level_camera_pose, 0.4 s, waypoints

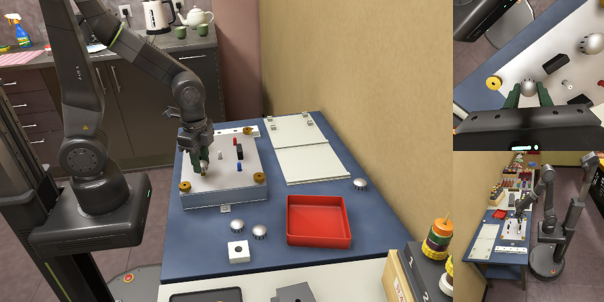R -123 513 731, 0 100 0, 46 0 89, 34. Base. Camera 608, -5 54 84, 100 10 0
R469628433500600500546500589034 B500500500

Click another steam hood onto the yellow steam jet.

R469634433500600499546501589025
